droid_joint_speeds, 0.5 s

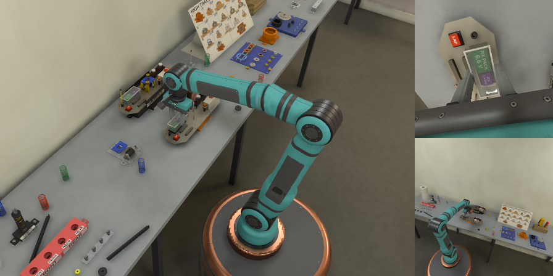R joints 23 -15 118 0 77 88, 466 -171 920, 0 0 -100, 94 -35 0, 37. Camera 201 1031 2125, 8 -68 -73, -98 -17 6

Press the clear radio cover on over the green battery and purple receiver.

[0.00, 0.01, 0.03, 0.00, -0.04, 0.00, 0.68]
